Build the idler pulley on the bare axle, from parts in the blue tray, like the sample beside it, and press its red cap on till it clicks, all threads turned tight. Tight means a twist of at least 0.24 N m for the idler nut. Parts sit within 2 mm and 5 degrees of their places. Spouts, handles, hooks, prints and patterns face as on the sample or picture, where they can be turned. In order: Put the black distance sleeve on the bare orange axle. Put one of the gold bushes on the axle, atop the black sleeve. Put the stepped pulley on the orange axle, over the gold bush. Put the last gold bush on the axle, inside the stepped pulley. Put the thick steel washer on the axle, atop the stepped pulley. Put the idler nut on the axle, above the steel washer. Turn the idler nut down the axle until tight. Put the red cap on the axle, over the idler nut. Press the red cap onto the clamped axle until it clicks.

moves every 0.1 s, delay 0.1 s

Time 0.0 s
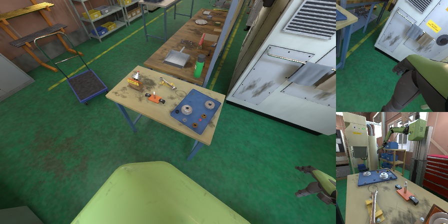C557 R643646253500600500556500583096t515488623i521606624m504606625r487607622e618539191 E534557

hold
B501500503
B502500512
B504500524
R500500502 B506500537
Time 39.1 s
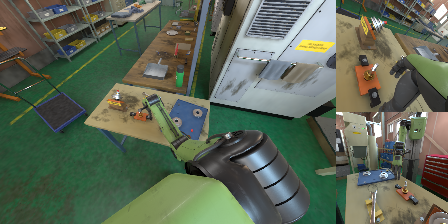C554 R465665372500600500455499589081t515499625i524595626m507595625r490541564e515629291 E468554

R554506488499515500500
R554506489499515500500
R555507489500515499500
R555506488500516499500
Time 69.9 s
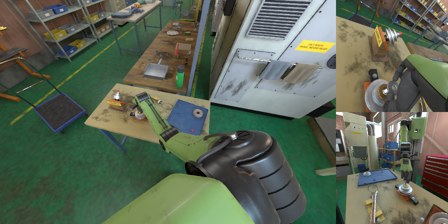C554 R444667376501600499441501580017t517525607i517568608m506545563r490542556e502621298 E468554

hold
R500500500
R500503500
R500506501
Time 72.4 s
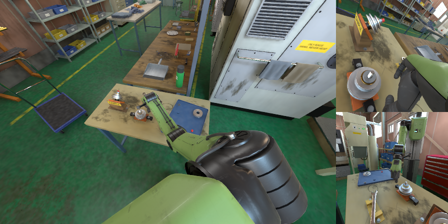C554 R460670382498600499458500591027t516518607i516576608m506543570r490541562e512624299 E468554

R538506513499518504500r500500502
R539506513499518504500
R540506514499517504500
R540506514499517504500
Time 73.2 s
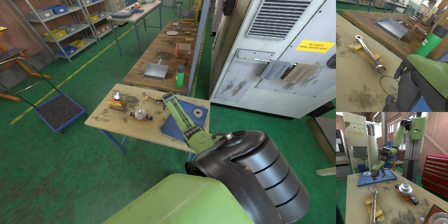C554 R493675394485599501509500600027t516518607i516576608m506543574r490540566e531625302 E468554

R543506515502517505500
R543506515502517504500
R543506514502517504500
R542506514502516504500
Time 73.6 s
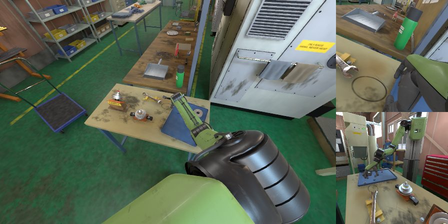C554 R510678400479598508535500594027t516518607i516576608m506543574r490540566e540623305 E468554

R535505511501512502500
R525502508501508501500
R513500504
hold
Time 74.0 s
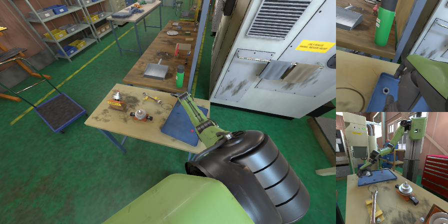C554 R524680405477596513551500586027t516518607i516576608m506543574r490540566e544620307 E468554

hold
hold
R499501501t501505500i501496500
R497502502499499500500i501495500
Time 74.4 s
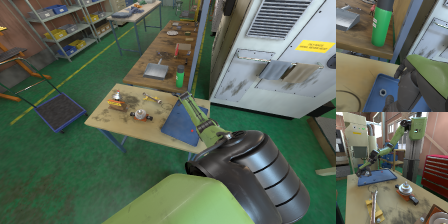C554 R525680406477596514552500585027t516518607i516576608m506543574r490540566e545620308 E468554

R495503503500498500500i501495500
R496503503500498500500t500502500i500495500
R496503502
R496502503500498500500t500501500
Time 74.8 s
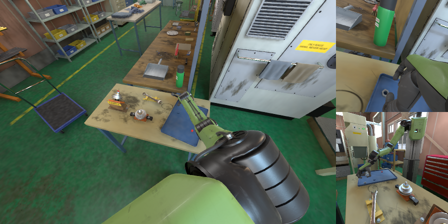C554 R524681407477597513550500586019t517523607i517570608m506543574r490540566e543619309 E468554

R496506503500498500500t500500499i500498499
R497511502500497500500t500506498i501492497m500500498r500500498
R498516501500497500500t500501499i500498499m500500501r499500500
R499517500500497500500t501506499i501496499m500500499r500500499
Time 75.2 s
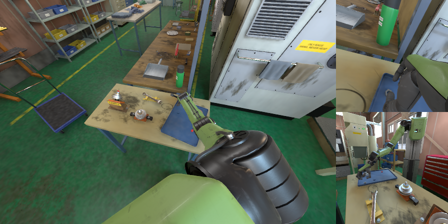C554 R523684408477597512547500588015t517525606i518565607m506543573r490540566e540618311 E468554

R500516500t500499501i499505501m500500501r500500501
R501513500500498500500t500499501i499504501m500500501
R500508500
R500505499
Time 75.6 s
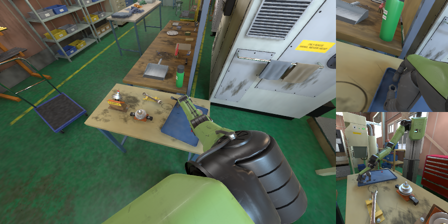C554 R522691408477597511544500590013t517527606i517567607m506543574r490540566e537616313 E468554

R500502500
hold
hold
hold
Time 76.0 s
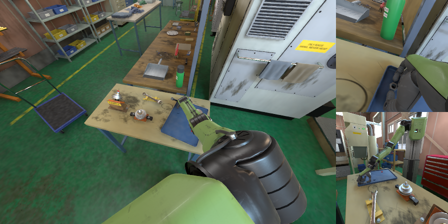C554 R522692408477597511544500590014t517526606i517568607m506543574r490540566e536616314 E468554

Rt501505500i501496500
hold
Ri500496500
Rt500502500i500496500
Ri500496500
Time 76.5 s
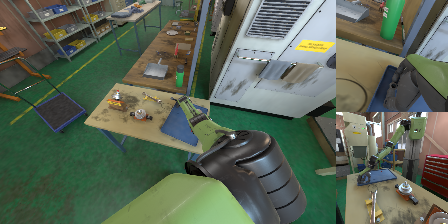C554 R522692408477597511544500590008t518531606i518564607m506543574r490540566e536616314 E468554

Rt500502500i501495500
Rt500499499i500499499
Rt500502498i500497498m500500498r500500498
Rt501506497i501495497m500500497r500500497
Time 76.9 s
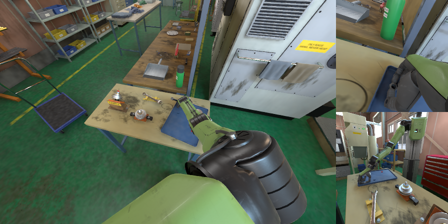C554 R522692408477597511544500590006t518531606i518561607m506543574r490540566e536616314 E468554

Rm500500497r500500497
R500496500t500507497i501493497m500500497r500500497
R500489500500501500500t500507497m500500497r500500497
R499480499500503500500i501492497m500500497r500500497
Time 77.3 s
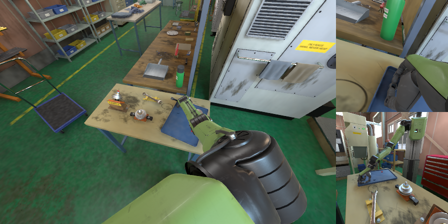C554 R522691408477597511544500590005t518532606i518561607m507543570r490540562e537616313 E468554

R498469499500504500500m500500497r500501497
R489466496500501500500
R474471490500496500500m500500497r500501497
R460480484500491500500
